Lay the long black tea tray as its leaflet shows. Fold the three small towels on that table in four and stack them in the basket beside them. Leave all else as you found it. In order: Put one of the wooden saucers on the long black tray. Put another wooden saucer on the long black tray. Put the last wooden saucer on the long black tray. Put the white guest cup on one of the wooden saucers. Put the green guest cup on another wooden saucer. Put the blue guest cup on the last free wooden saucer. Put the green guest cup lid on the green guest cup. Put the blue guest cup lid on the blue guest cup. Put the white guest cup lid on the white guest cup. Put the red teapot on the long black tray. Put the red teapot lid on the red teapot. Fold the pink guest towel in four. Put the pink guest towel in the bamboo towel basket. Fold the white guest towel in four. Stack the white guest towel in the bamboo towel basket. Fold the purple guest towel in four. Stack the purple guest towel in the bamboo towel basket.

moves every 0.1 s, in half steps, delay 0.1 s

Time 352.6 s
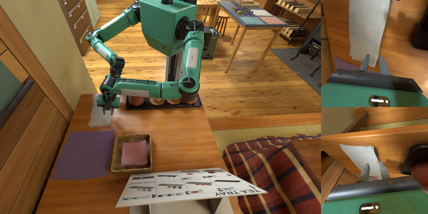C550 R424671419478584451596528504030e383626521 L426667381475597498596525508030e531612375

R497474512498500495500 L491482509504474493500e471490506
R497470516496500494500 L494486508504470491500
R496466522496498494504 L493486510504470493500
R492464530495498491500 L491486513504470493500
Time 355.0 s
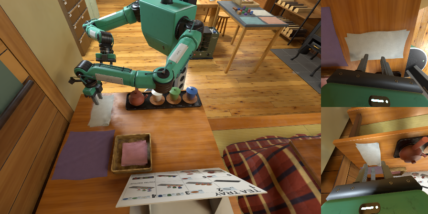C550 R419646439497582443599509508041e372618547 L413659395500600500511500599038e505610385

L496502509500476500500
L496500507500484500500
L500500504499490502500
hold
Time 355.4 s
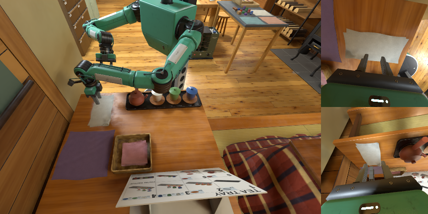C550 R419646439497582443599509508041e372618547 L412659397500600500496500600038e504611386

hold
L502498501
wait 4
R504498500
hold
hold
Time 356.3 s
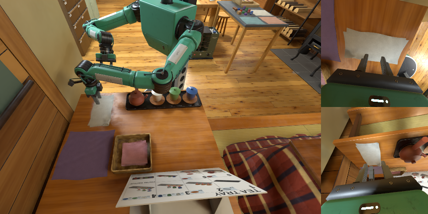C550 R419646439497582443599509508041e372618546 L412660397500600500495500600038e504611386

hold
L502504501
L502510501e496502503
L502522501500498500500e496504503
L500528500
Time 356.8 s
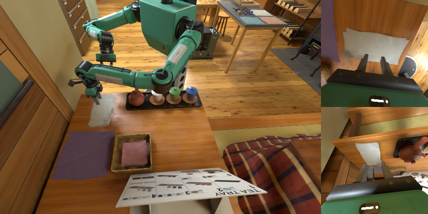C550 R419646438497582443599509508041e372618546 L412661397500600500495500600038e504611386

L502534501
L502536501
L500538500500498500500
L500536500
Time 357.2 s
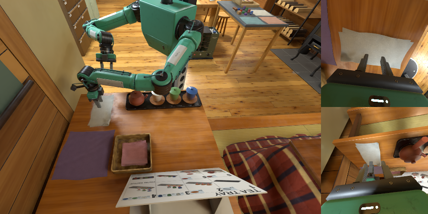C550 R419646438497582443599509508041e372618546 L412670397500600500494500600038e504615387

L500532500
L501526503
L501518503
L502510501
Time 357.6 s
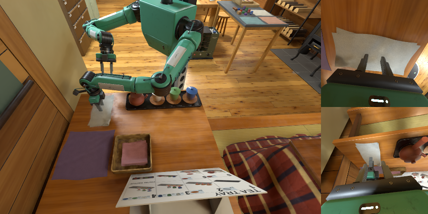C550 R419646438497582443599509508041e372618546 L411676397500600500493500600038e504618388

hold
L502500501
hold
hold
hold
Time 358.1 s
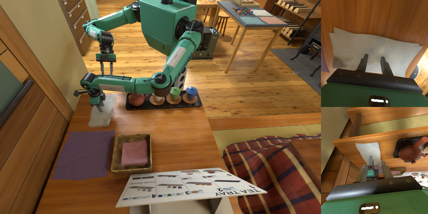C550 R419646439497582443599509508041e372618546 L411678396500600500493500600038e504619388

L502500501
L502504501
L502506501
L502506501
L502504501
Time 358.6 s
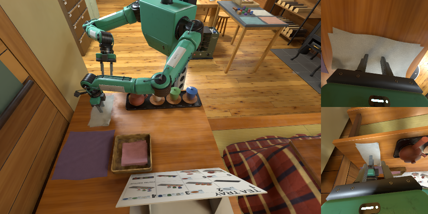C550 R419646439497582443599509508041e372618546 L411679396500600500493500600038e504619388

L502504501
L502506501
L502506501
L502508501
